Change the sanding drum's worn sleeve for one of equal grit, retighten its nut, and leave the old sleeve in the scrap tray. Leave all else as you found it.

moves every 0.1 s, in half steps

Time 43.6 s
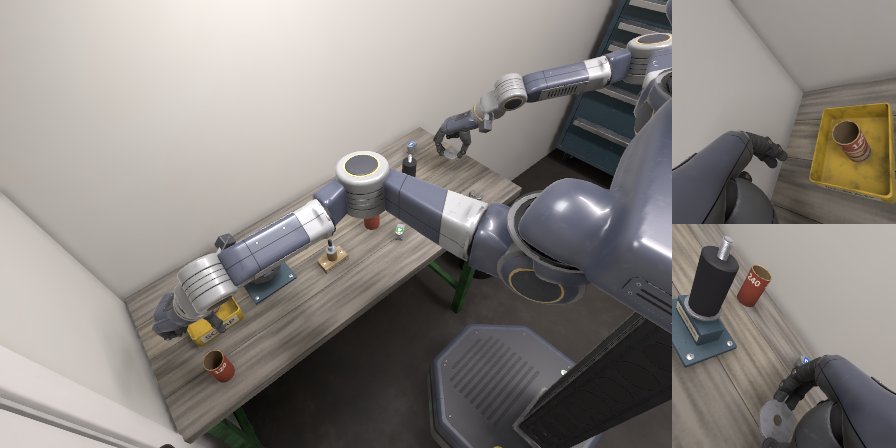C549 R570683468500600500412500547036t515521624i524571626m506571625r490543556l478542551e671618457 L415663331500600500598500479088t515505624i523402626m506402625r490460566l478461559e502613368

L529504425500490500500
L521508444500492500500
L514514463e494504491
Rt500516497m500494499 L510522480500498497500e498502496
L506524492
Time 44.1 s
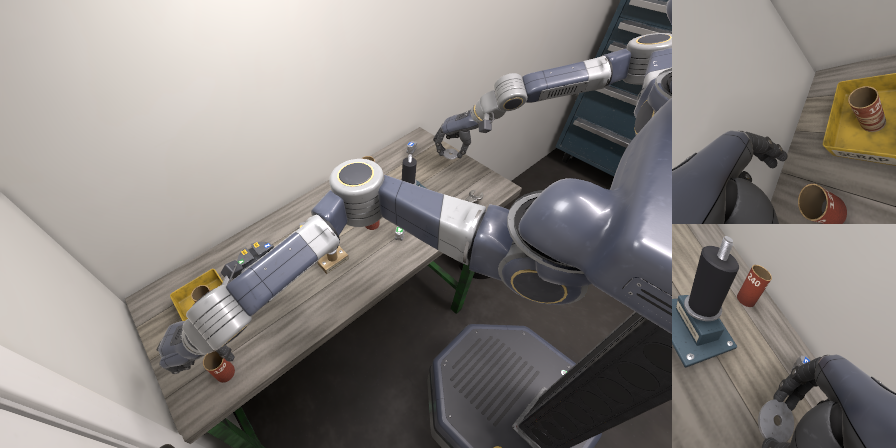C549 R570683468500600500412500547036t515521624i524571626m507571625r490543556l478542551e671618457 L421668318500600500599500485088t515505624i523402626m506402625r490460566l478461559e500614364

L501520498
hold
Rt502514497
L503498500
hold
L502506501t500490501i500507500m500508500
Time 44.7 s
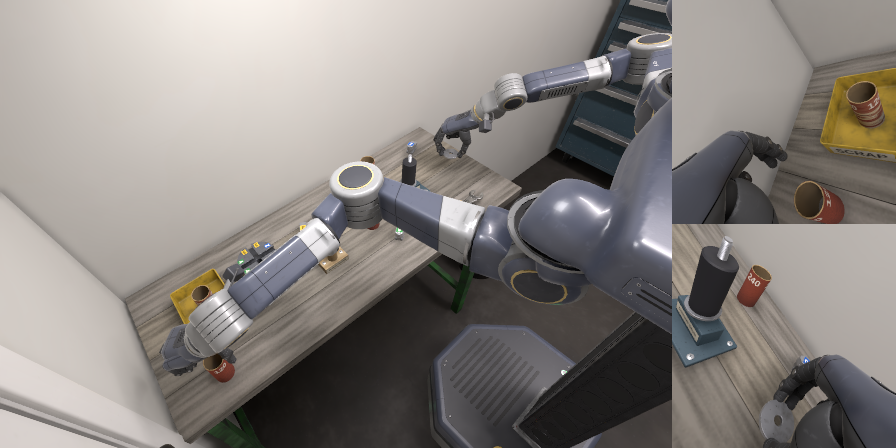C549 R570683468500600500412500547036t514521624i524571626m507571626r490543556l478542551e671618457 L421670318501600500599499485088t515505624i523402626m506402625r490460566l478461559e500616364

L502518504t500487501i500510500m500512500
L501532506t500488500i500510500m500512500
L501544506500500503500t500491500i500509500m500512500
Rt503514498 L502546504t500492500i500510500m500512500
L503536500t500491500i500509500m500512500
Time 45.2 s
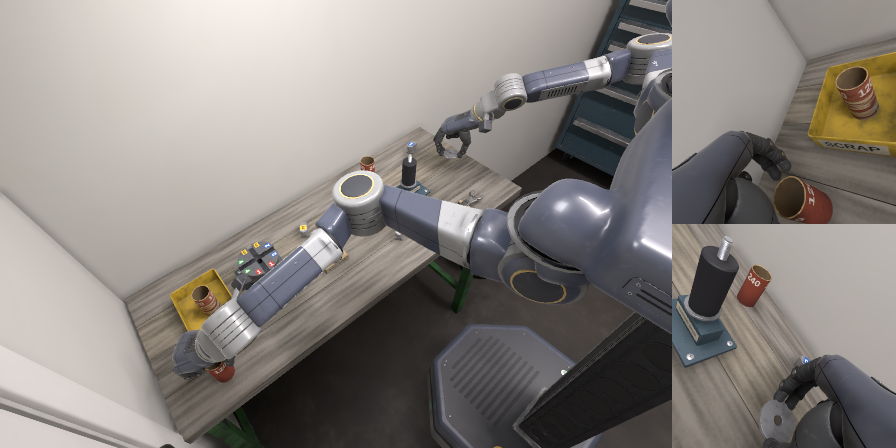C549 R570683468500600500412500547036t515520624i524571626m506571626r490543556l478542551e671618457 L420680319500600500599500485052t515488625i523419626m506422626r490460566l478461559e501621364

L501522498t500491500i500511500m500507500
Rm500495498 Lt500491500i500506500m500506500
Rt501513497i499492498 L503500500t500497500i500507500
Rm500496499 Lt500500499i500502499m500501499
Lt501490498i500507499m500505498r500500499l501500499
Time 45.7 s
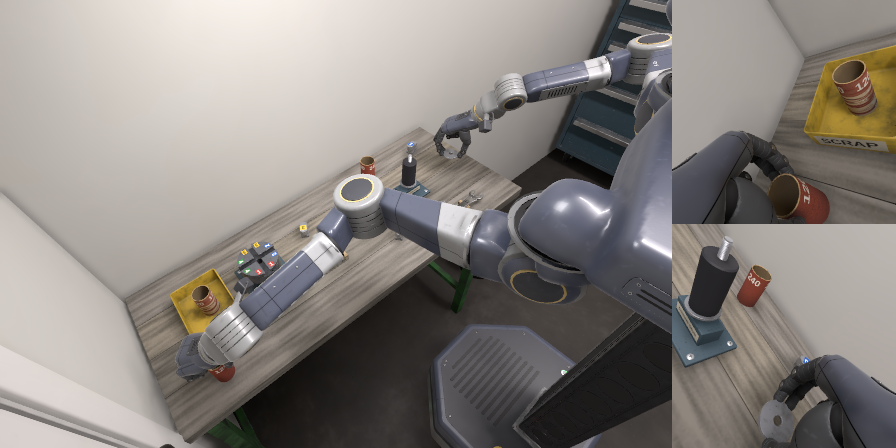C549 R570683468500600500412500547036t515520624i524571625m506571625r490543556l478542551e671618457 L421682319499600500599501485039t515482625i523428626m506428625r490460566l478461559e501623364

Rt501514497m500495499 Lt502479495i499510498m500509497r500500497l501500497
Rt501515497i499491498m500494498 L501490498t501482496i499508498m500507498e499486502
L501476498t501483496i499509498m500507498r500500497e497484500
L501458498t501485497i499508498r500500497l501499498e499480504
Rt502515497 L503438500t501486497m500506498l501499498e500470507
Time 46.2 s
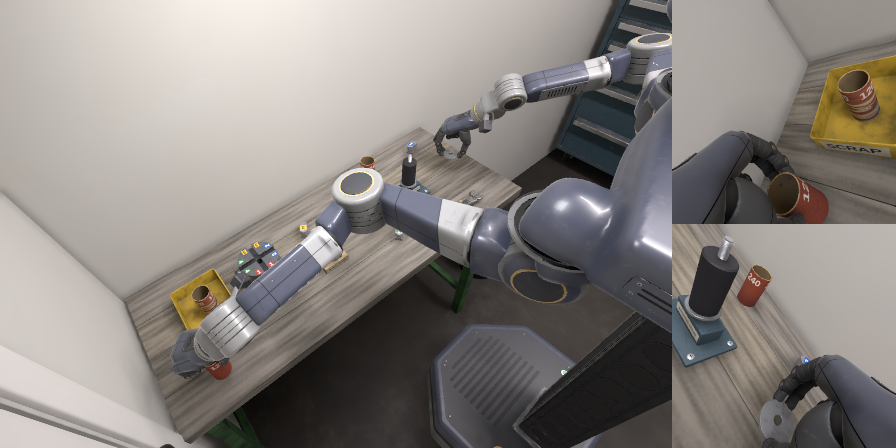C549 R570683468500600500412500547036t515521624i524571625m506571625r490543556l478542551e671618457 L420676319499600500599501485035t515479624i524429625m506430625r490460562l479460555e501620365

L503422500t501487497r500500497l501499498e498460506
L503414500t501488498i499507499m500505499l500500498
L503412500r500499497l500500498
L505412504t501488498i499506499l500500498
L515420513501504498500t500489498r500499498l500499498e509458511
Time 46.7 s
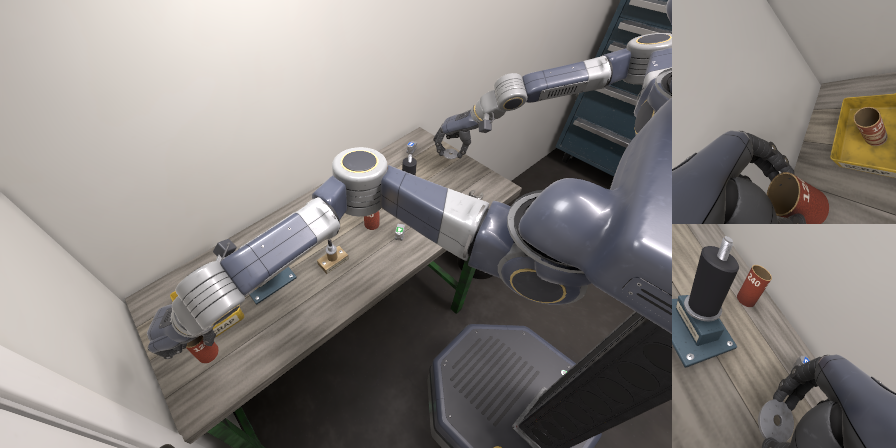C549 R570683468500600500412500547036t515521624i524571625m506571625r490543556l478542551e671618457 L421655320499600500599501485035t515479624i524429626m506429625r490459558l479460553e501609366

L532430531501510498500t500490498r500499498e520460524
L548450547500516500500m500504499l500499499e534474539
L559472562500520500500t501490498r500499499e543482546
L569486572500524500500t501488498m500505498r500499499e556490555
L577492581500526500500t501487497i499507498m500506498e562496554
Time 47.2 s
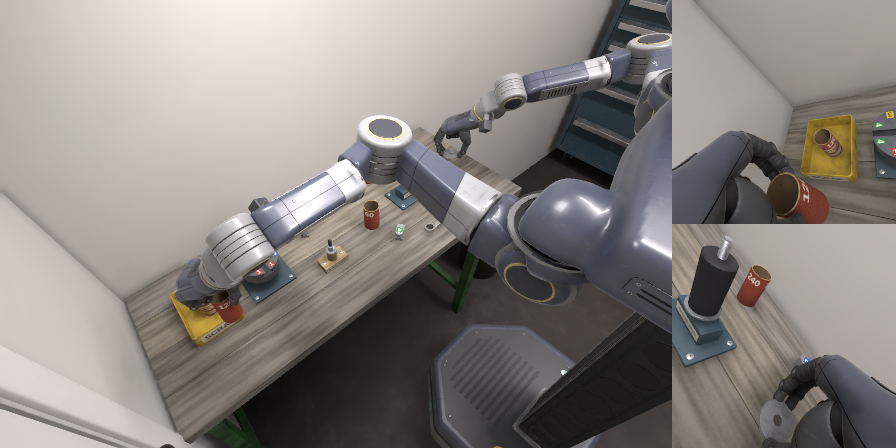C549 R570683468500600500412500547036t515521624i524571625m506571625r490543556l478542551e671618457 L436643336499600500594501467035t515479624i524429626m506429625r490458556l478459551e511602377

L582494584500528497500t501486497i499508498e572498557
L584494585500528497500e577500553
L581492586500528500500t501484497i499508498m500507498e580498546
L581494586501528498500t502483496i499509498e584500541
L584494585501528498500e587498533
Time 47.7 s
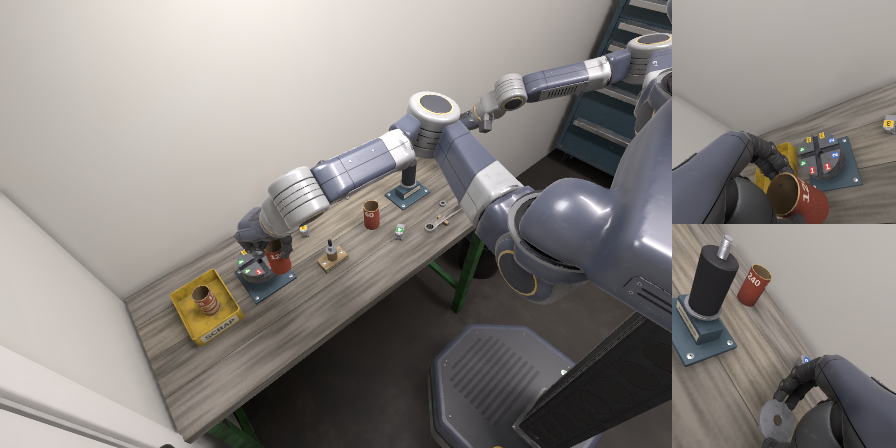C549 R570683468500600500412500547036t515521624i524571625m506571625r490543556l478542551e671618457 L459641361500600500583500443035t515479624i524429625m506430625r490457556l478459551e533601391

L582492584500528500500e591500528
L581492586501528498500e594502523
L581492586501528498500e594502516
L582494584501528498500e592510510
L581494583500528500500t501487497i499507498m500506498e592508502
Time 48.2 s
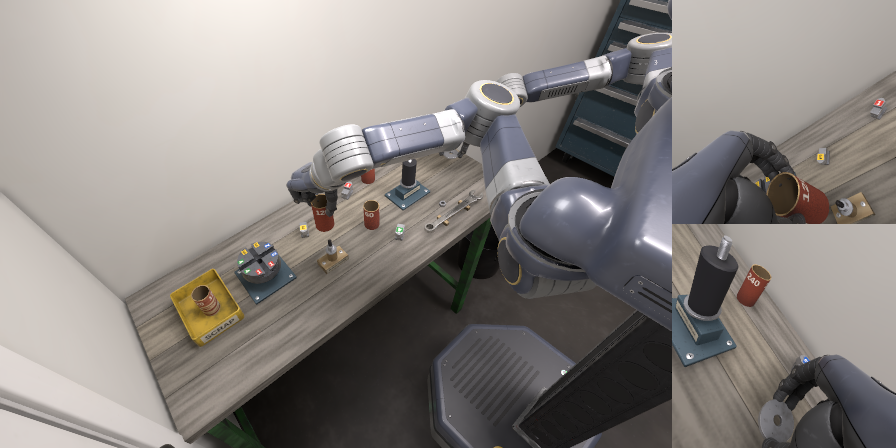C549 R570683468500600500412500547036t515521624i524571625m506571625r490543556l478542551e671617457 L482640385499600500564500424035t515479624i524429625m506430625r490457556l478459551e559602396

L580494585500528500500t500490498i499506499m500504499e590506496
L581492586501528498500e586506490
L581492586501528498500t501488498m500505499e579506486
L580492585501528498500i499507499e569506483
L581494583501528498500e566508481
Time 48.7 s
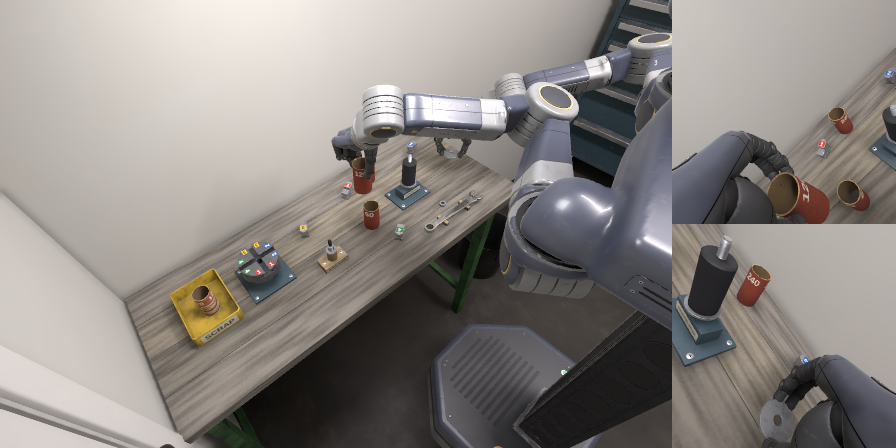C549 R570683468500600500412500547036t515521624i524571625m506571625r490543556l478542551e671617457 L504638410500600500542500409035t515479624i523429625m506429625r490457556l478459551e583604393

L581494583500528500500e560508479
L578492583500528500500t501489498e548506481
L577492581501526498500e537500483
L571496573501522498500e534498483
L563504563503520500500t501490498i500506498
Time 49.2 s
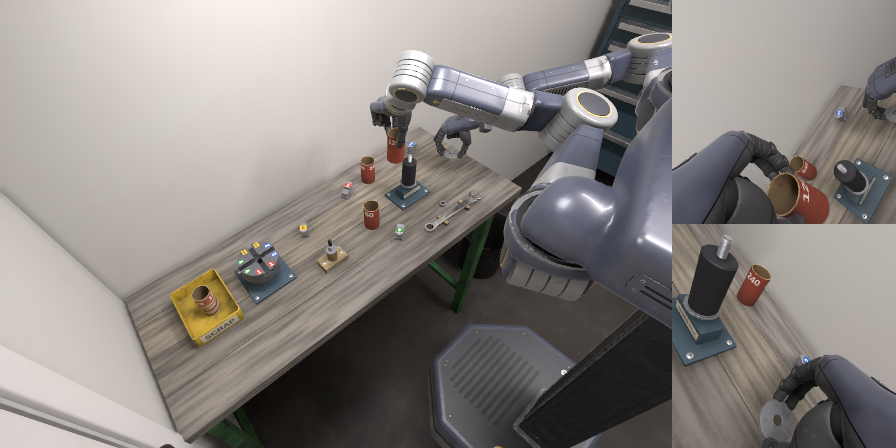C549 R570683468500600500412500547036t515521624i524571625m506571625r490543556l478542551e671617457 L524636431500600499520499402035t515479624i523429626m506429625r490457556l478459551e597605388

L551512552503514500500m500504498
L543524543i499506499
L533528533500502500500t501488498m500505498
L524524525t501486498i499507499
L515516513t501485497i499508498m500506498e505506496
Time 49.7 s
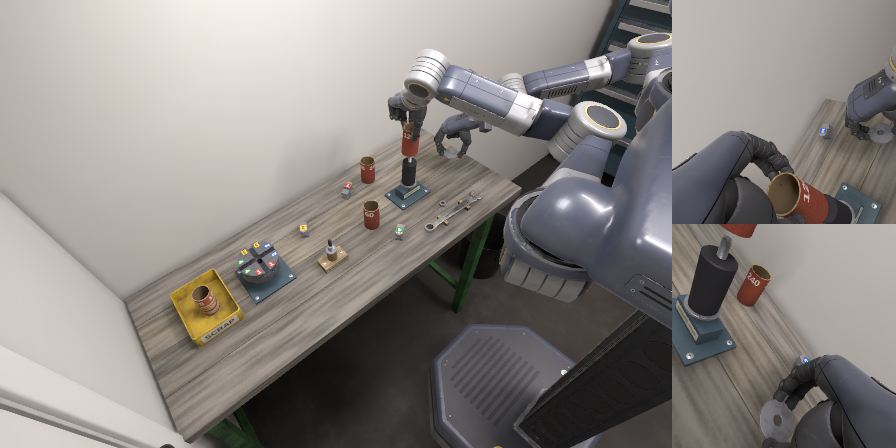C549 R570683468500600500412500547036t515521624i524571625m506571625r490543556l478542551e671617458 L535643443500600500513500401035t515479624i524429625m506430625r490457556l478459551e601610385

Lt501486497
Lt501487498m500506499
Li499507499m500505499
hold
Lt501488498
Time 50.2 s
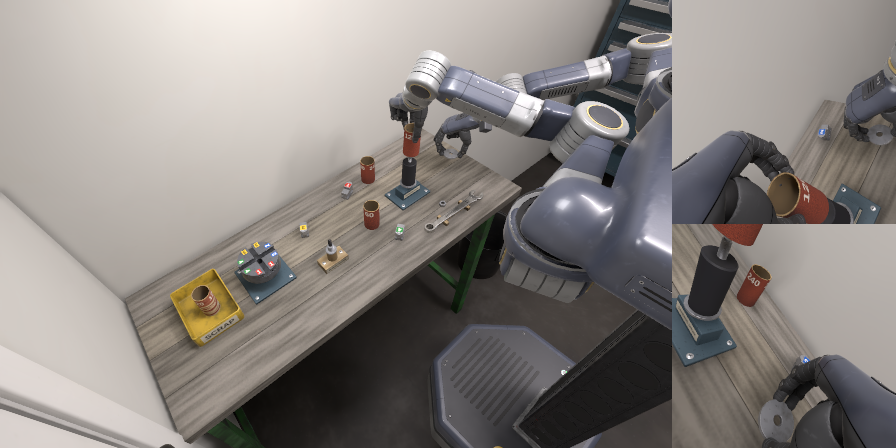C549 R570683468500600500412500547036t515521624i524571625m506571625r490543556l478542551e671617458 L535643444500600500514500401035t515479624i524429625m506430625r490457556l478459551e602610385

Lt501489498i499506499
L498500496t500490498m500504499
hold
Lt500491498
L499498494i499505499
hold
